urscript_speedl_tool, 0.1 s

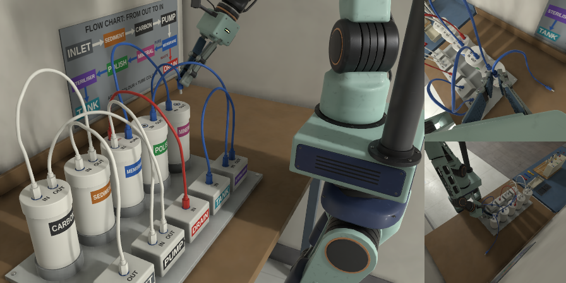R -67 377 1043, -55 78 -31, -48 1 88, 14. Base. Camera 626, 0 48 88, 100 -1 0

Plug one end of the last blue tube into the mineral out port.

speedl(in_tool([-0.029, -0.006, 0.057, 0.04, 0.09, -0.03]), a=5)
rq_move(255)
set_base([0.000, 0.000, 0.00])
